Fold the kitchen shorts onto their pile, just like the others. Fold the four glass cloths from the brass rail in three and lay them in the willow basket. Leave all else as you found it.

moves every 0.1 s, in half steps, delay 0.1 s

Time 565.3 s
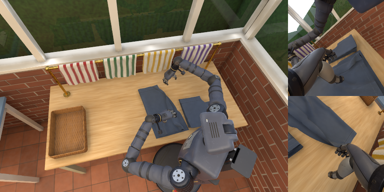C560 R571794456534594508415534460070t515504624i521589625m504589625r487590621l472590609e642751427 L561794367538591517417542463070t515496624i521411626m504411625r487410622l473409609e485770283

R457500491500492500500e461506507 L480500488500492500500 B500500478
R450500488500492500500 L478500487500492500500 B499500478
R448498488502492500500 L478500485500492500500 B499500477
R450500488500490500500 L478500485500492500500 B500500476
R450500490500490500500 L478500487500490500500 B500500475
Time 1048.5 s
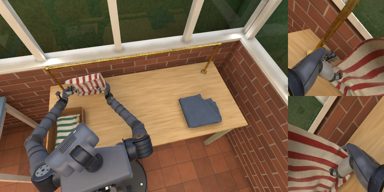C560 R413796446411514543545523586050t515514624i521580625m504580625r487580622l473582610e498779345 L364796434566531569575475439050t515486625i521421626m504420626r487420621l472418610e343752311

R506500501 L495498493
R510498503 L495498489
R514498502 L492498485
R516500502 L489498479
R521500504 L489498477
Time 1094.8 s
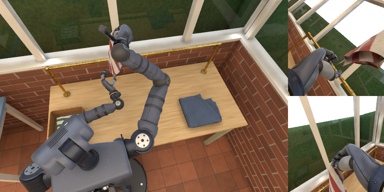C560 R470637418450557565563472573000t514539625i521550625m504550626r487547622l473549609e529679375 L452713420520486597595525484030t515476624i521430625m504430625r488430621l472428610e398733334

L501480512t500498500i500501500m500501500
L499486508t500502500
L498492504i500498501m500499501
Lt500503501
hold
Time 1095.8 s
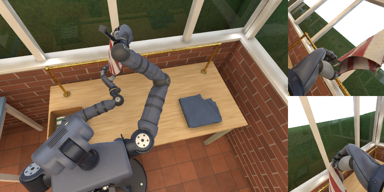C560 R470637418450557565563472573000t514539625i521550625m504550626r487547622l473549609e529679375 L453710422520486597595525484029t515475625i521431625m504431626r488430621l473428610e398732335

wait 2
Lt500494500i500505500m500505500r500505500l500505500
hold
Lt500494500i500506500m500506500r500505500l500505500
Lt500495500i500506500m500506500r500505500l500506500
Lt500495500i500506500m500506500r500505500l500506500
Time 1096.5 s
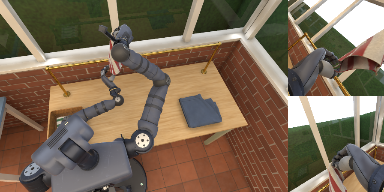C560 R470637418450557565563472573000t514539625i521550625m504550626r487547622l473549609e529679375 L453710422520486597595525484016t515469625i521438626m504438626r488436621l472435610e398732335

Lt500495500i500506500m500506500r500505500l500506500
Lt500495500i500506500m500506500r500505500l500506500
Lt500495500i500506500m500506500r500505500l500506500
Lt500495500i500506500m500506500r500505500l500506499
Lt500495499i500506499m500506499r500505500l500506499
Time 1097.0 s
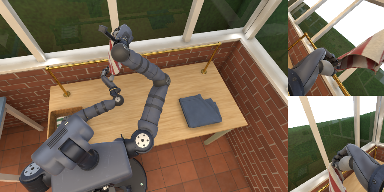C560 R470637418450557565563472573000t514539625i521550625m504550626r487547622l473549609e529679375 L453710422520486597595525484000t515461625i521447626m504448626r487445622l472445609e398732335

Lt500494500i500507499m500506500r500505500l500506500
Lt500493499r500505500
Lt500495498i499505498m500501499r500506500l501503500
Lt501485495i498509497m500504497
Lt502477491i498512495m501506496
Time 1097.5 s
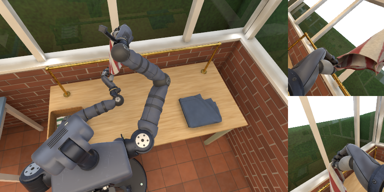C560 R470637418450557565563472573000t514539625i521550625m504550626r487547622l473549609e529679375 L453710422520486597595525484000t514462625i521450626m504451625r487453622l473451609e398732335

Lt503474490i499513495m501507497
hold
Li498514494
hold
hold
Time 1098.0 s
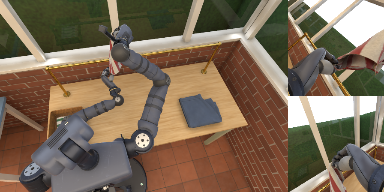C560 R470637418450557565563472573000t514539625i521550625m504550626r487547622l473549609e529679375 L453710422520486597595525484000t514459625i522448626m504452626r487453622l473451609e398732335

hold
hold
hold
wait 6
R502500500 L494496497496502500500
R502502500e511496495 L487494493494504501500e470488506
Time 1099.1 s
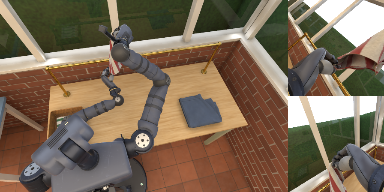C560 R471637418450557565563472573000t514539625i521550625m504550626r487547622l473549609e529679375 L452710421521488597595525482000t514459625i521448626m504452626r487453622l473451609e397732335

R504504500500500502500e519494492 L478490488490508501500e451480510
R504506500e519496492 L470488485486510502500e440484505
R506506499500500502500 L466484482482512502500e433490498
R506510499500498502500 L463480480480514502500e429480498
R508514501 L461478480480516502500e429478496
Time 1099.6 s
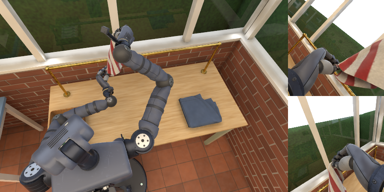C560 R472639418449556565563473573000t514539625i521550625m504550626r487547622l473549609e534679373 L445707418530501595592524470000t514459625i521448626m504452626r487453622l473451609e382727336

R508514503500500502500 L461478480480516502500e435482492
R508514501500500504500 L465478480480516502500e440480489
R508516499 L468474482480514502500e441468493
R508518499498498502500 L470474482480514502500e445464493
R506518501498498502500 L472474483480516502500
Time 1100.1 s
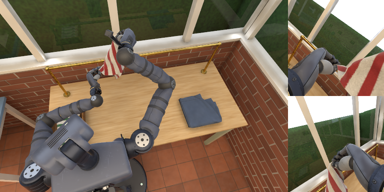C560 R474643418447555564563474574000t514539625i521550625m504550626r487547622l473549609e537683372 L436702412543519588587518454000t514459625i521448626m504452626r487453622l473451609e365720333

R506518501 L474472485480516502500
R506520501500500502500 L474472485480514504500
R508520499500498504500 L478470485479514507500
R508522499501496506500 L480470484479512511500
R508524499501496508500 L480468484481510512500e473454497
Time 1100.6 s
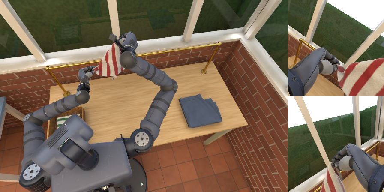C560 R476649418444553563562477575000t514539625i521550625m504550626r487547622l473549609e542688371 L429694407553539576578513439000t515459625i521448626m504452626r487453622l473451609e355712331

R508526499501496508500 L482466486481510512500e473450497
R508528499501496506500 L482464486479510513500
R506530497501496506500 L482464486479510513500
R507532495501494506500 L482460486481510512500
R507534495501494506500 L484458488481510512500
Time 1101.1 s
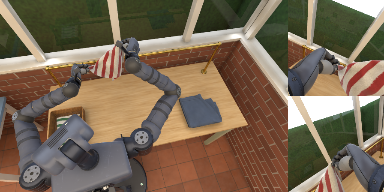C560 R477656418438549561560479577000t514539625i521550625m504550626r487547622l473549609e548696367 L425686403554555563571510431000t515458625i521448626m504452626r487453622l473451609e350699331

R507534495501496508500 L486458488479510513500
R507536495501496508500e531524474 L488458487479512513500
R507538495501496506500e535518470 L491456489479512513500
R507538495501496506500e527526473 L491456489481510512500
R505536495501496506500 L493458489483510510500
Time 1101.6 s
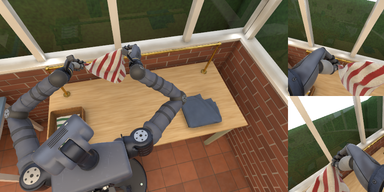C560 R479667416432544559558483579000t514539625i521550625m504550626r487547622l473549609e556703360 L422674399552573545563503422000t515458625i521448626m504452626r487453622l473451609e351686331

R505532495498496504500 L495464491485508510500
R503524496500496504500 L497472494489506507500
R502518498 L498480496493504505500
hold
R500502498
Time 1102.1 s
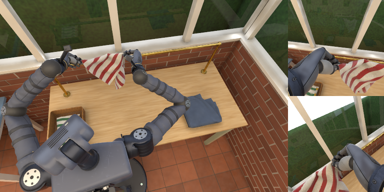C560 R480672416430542558557484581000t514539625i521550625m504550626r487547622l473549609e561706355 L421669398550579537559500419000t515458625i521447626m504452626r487453622l473451609e353680332

hold
hold
hold
hold
hold
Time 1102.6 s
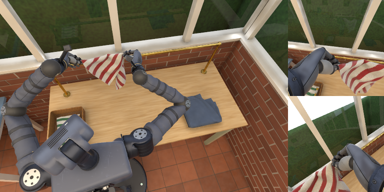C560 R480672416430542558557484581000t514539625i521550625m504550626r487547622l473549609e561706355 L421669398550579537559500419000t515458625i521447626m504452626r487453622l473451609e353680332

hold
hold
hold
hold
hold
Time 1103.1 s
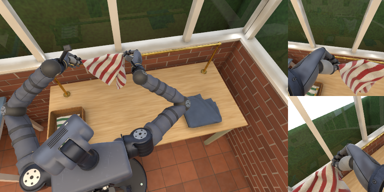C560 R480672416430543558557484581000t514539625i521550625m504550626r487547622l473549609e561706355 L421669398550579537559500419000t515458625i521447626m504452626r487453622l473451609e353680332

hold
hold
hold
hold
hold
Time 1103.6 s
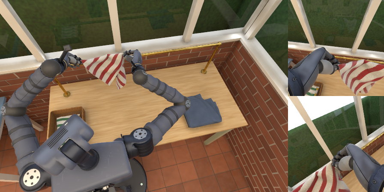C560 R480672416430542558557484581000t514539625i521550625m504550626r487547622l473549609e561706355 L421669398550579537559500419000t515458625i521447626m504452626r487453622l473451609e353680332

hold
hold
hold
hold
hold
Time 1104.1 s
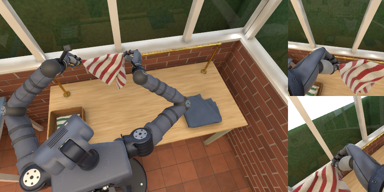C560 R480672416430543558557484581000t514539625i521550625m504550626r487547622l473549609e561706355 L421669398550579537559500419000t515458625i521447626m504452626r487453622l473451609e353680332

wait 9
Re489514507
Re479528513
Re477530513
R496502500t503515494i499494498m500499498r500506501l498506501e477524513
R492506499t501496499i500512502m499510499r500513501l496515502e481522510
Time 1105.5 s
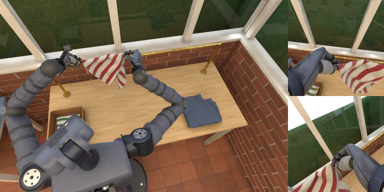C560 R480672416430543558557484581000t514539625i521551626m504550626r487548622l472550609e556712357 L421669398550579537559500419000t515458625i521447626m504452626r487453622l473451609e353680332

R488508497t501482499i500521500m500521499r499522500l499524501e481516510
R485508496t501478500i500522499m500519500r500524500e487510508
R485512496m500514500r501514499l502511499e491506505
R485512496t500493500m500507500r501507499l502506499e491506505
R487508495e493504505
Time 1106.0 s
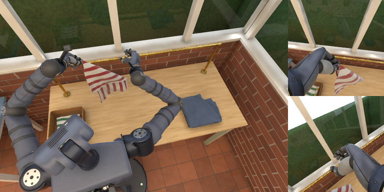C560 R476675415430542558557484581039t515519624i521574625m504573625r488574622l472574610e553715359 L421669398550579537559500419000t515458625i521447626m504452626r487453622l473451609e353680332

R492506497
hold
hold
R512500499498500502500
R526500499
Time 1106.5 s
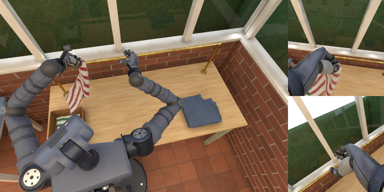C560 R475676415430542558557484581040t515519624i521575625m504574625r488575621l473576609e553715359 L421669398550579537559500419000t515458625i521447626m504452626r487453622l473451609e353680332

R544504499498498504500
R554506497499496506500
R543512491499494506500
R522516483499492508500
R508526481499490508500e534506450
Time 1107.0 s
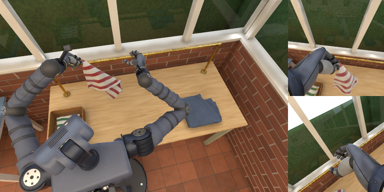C560 R486678413426540555555488583040t515519624i521575625m504574625r488575621l473576609e566716346 L421669398550579537559500419000t515458625i521447626m504452626r487453622l473451609e353680332

R502534480499490508500e530514448
R502542480499490510500e520534447
R506550479499490510500
R506562481499490510500
R504570481499490510500
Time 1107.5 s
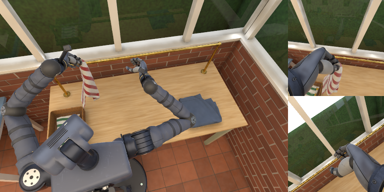C560 R487690407417532546547494588040t515519624i521575625m504574625r488575621l473576609e569727332 L421669398550579537559500419000t515458625i521447626m504452626r487453622l473451609e353680332

R504576479499490508500
R502584480499490508500
R502592480499490510500e481566408 L500498498
R500598480499490510500
R500596480499490508500
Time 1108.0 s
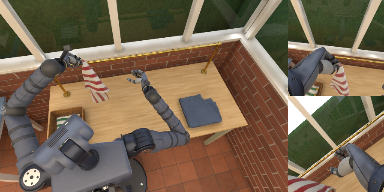C560 R487710402411526539539498592040t515519624i521575625m504574625r488575621l473576609e564747309 L421669398550579537559500419000t515458625i521447626m504452626r487453622l473451609e353680332

R498588482499492508500
R498570486499494506500
R499550492500496504500
R497528494
hold
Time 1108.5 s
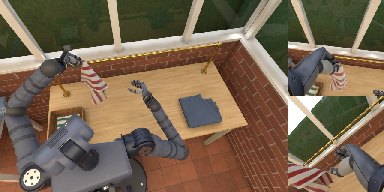C560 R486729398408521533534500594040t515519624i521575625m504574625r488575621l473576609e562750295 L421669398550579537559500419000t515458625i521447626m504452626r487453622l473451609e353680332

R500500500
hold
hold
hold
hold
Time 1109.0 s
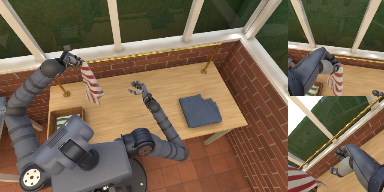C560 R486730398408521533534500594040t515519624i521575625m504574625r488575621l473576609e562750295 L421669398550579537559500419000t515458625i521447626m504452626r487453622l473451609e353680332

hold
hold
hold
hold
hold
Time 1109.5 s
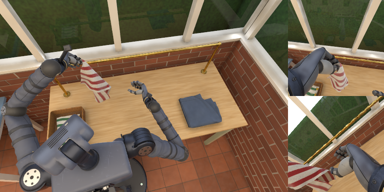C560 R486730398408521533534500594040t515519624i521575625m504574625r488575621l473576609e562750295 L421669398550579537559500419000t515458625i521447626m504452626r487453622l473451609e353680332

hold
hold
hold
hold
hold
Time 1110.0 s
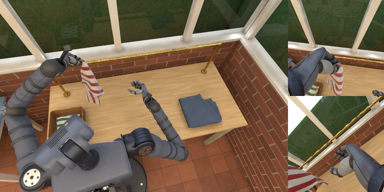C560 R486730398408521533534500594040t515519624i521575625m504574625r488575621l473576609e562750295 L421669398550579537559500419000t515458625i521447626m504452626r487453622l473451609e353680332

hold
hold
hold
hold
hold
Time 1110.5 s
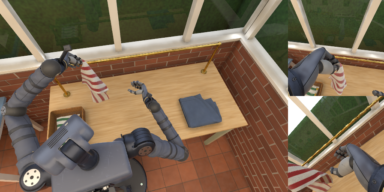C560 R486730398408521533534500594040t515519624i521575625m504574625r488575621l473576609e562750295 L421669398550579537559500419000t515458625i521447626m504452626r487453622l473451609e353680332

hold
hold
hold
hold
hold
